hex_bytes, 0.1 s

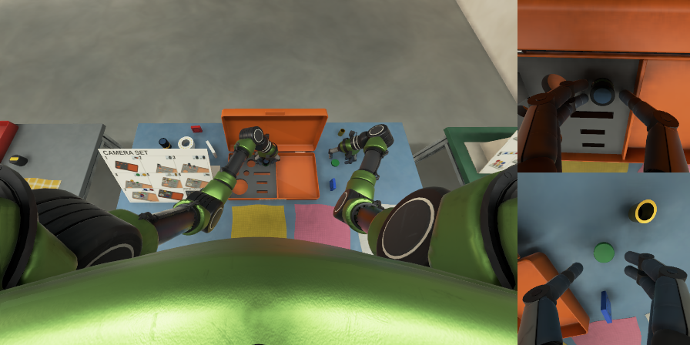R 395 876 414, 0 100 0, 97 0 -24, 59, tips 0 -39 146, 12 38 147, -12 37 147. L 37 892 405, -2 100 0, 100 2 -7, 45, tips 0 32 146, 12 -31 147, -12 -30 146. Base. Head 0 69. Camera 939, 0 93 36, 100 0 0

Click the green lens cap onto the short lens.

80080080080080080086E8008008008008008008008008008007FE7BD800800800A3A800800800800800800800800800800800800800800
